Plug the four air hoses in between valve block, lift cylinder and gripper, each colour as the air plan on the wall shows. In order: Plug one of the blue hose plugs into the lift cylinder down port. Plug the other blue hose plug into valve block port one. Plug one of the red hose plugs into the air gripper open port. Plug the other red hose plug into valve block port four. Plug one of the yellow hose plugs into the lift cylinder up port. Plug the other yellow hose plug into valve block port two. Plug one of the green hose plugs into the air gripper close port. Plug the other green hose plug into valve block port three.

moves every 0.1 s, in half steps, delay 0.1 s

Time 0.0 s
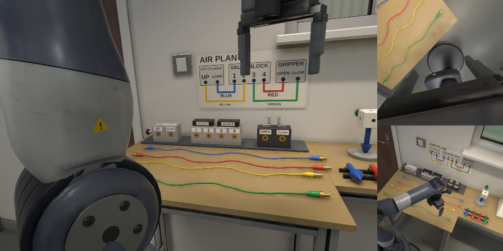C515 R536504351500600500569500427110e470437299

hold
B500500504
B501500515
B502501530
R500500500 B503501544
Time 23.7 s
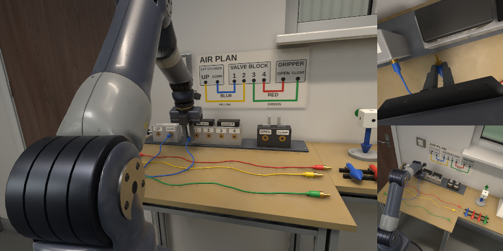C515 R497567459507597523595500470013e479466374

R510498500
R512496499
R512496499
R510498500
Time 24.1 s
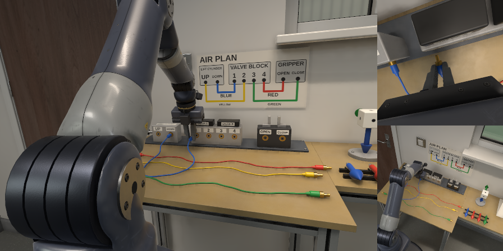C515 R499567459507597522595500470013e480466374

R508498501
R508498504
R508498507
R506498508
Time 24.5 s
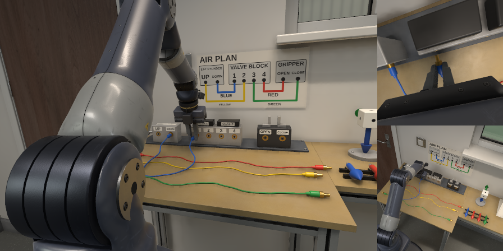C515 R501567460507597522595500470013e481467375

R503498508
R503498508
R503498508
R505498509
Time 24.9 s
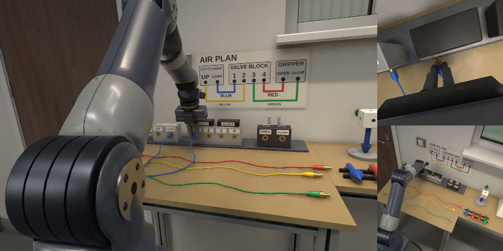C515 R502567462507597522595500470013e481469376

R504498512
R505498514
R504498512
R505498514
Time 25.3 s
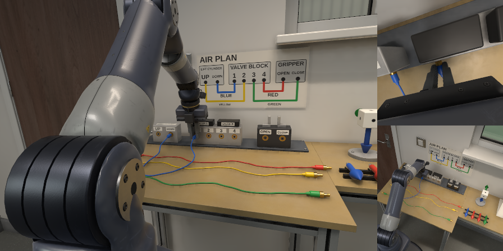C515 R502567463507597521595500470013e482470378

R506498518
R508498519
R508498519
R503498510
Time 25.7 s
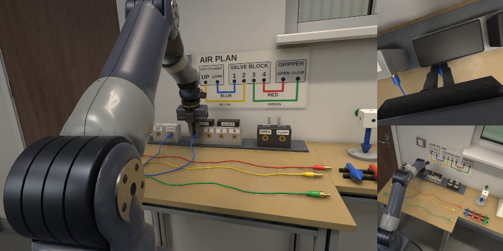C515 R503567465506598521595500470013e482472379

R502498506
R501498502
R500498497
R499498496
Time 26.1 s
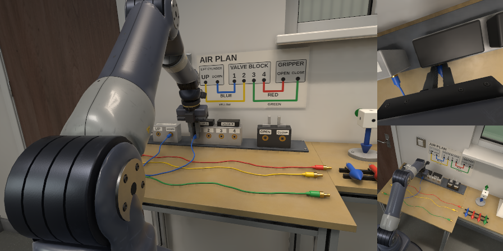C515 R503567465507597522595500470013e482471378

R498496494
hold
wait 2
R500498497
hold
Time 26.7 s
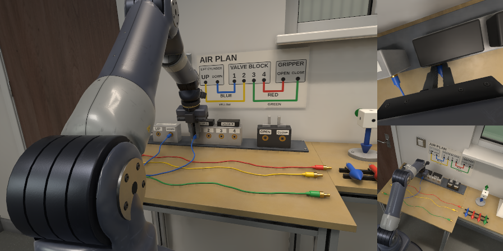C515 R503567465507597523595500470013e482470378

hold
hold
R500498497
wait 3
R500498497500500500517
hold
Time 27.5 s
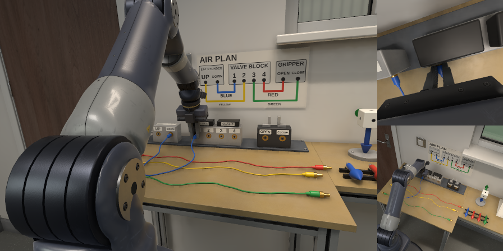C515 R503567465507597523595500470013e482471378

hold
hold
hold
hold
R501484492
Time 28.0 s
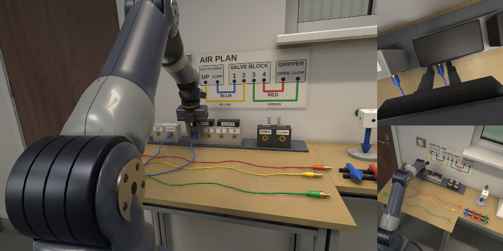C515 R503567465507597523595500470030e482471378

R504466482
R515446471500510500500
R532438460500520500500
R559456449500528500500
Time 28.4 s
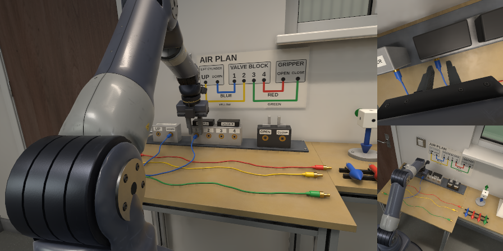C515 R504560461508597522594500467030e482466374

R584482442500536500500
R595498439500542500500
R596498438500546500500
R598498437500552500500
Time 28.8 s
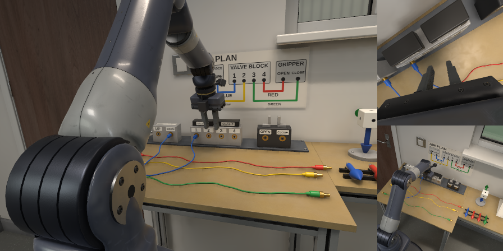C515 R520555449513597520583500444030e487460366

R598498437499554498503
R599498435500556497500
R600498433502558499500
R600498433500558500500
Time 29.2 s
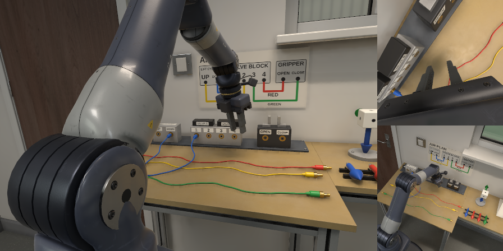C515 R542555436521597513554500416033e494459361

R599500435499556498500
R601500434500558497500
R601500431500556497500
R603506430499552498500
